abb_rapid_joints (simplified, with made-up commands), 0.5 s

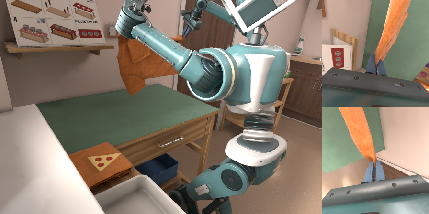R joints 125 34 -96 77 95 -88 -47, 583 -197 425, 50 0 -87, 87 -1 50, 7. L joints 124 36 -96 78 94 -88 -49, 583 211 425, 50 1 -87, -87 1 -50, 4. Torso joints 352. Base. Camera -373 796 516, 69 -61 -39, -64 -77 7
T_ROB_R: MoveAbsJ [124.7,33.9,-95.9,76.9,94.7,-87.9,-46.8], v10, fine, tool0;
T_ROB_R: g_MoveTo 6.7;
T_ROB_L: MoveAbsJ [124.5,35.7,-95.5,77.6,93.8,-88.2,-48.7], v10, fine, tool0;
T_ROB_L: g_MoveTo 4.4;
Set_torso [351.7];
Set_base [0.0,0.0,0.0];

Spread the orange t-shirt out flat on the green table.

T_ROB_R: g_MoveTo 7.4;
T_ROB_L: MoveAbsJ [124.4,35.8,-95.5,77.7,93.8,-88.1,-48.7], v10, fine, tool0;
T_ROB_L: g_MoveTo 4.1;
